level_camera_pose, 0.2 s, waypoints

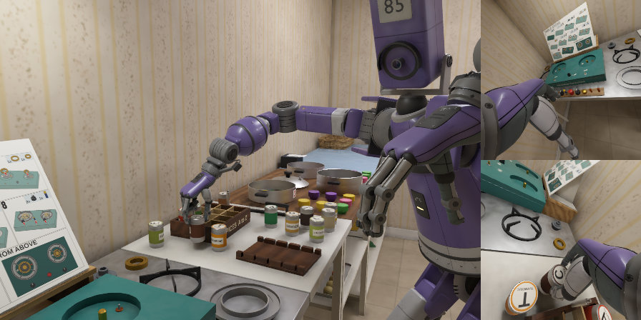R -132 361 1044, 0 100 0, -85 0 -53, 25, tips 15 19 124, 16 73 125, 6 44 69, -10 40 61. L 204 147 424, 0 100 0, 99 0 15, 96, tips 15 12 123, 21 -106 124, 4 -106 125, -13 -107 122. Base. Camera 1292, 0 17 98, 100 1 0
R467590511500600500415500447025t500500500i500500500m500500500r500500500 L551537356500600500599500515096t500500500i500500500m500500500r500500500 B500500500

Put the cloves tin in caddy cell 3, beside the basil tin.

R470580518500600500413500451010t501518496i502482496m500500497r500500497
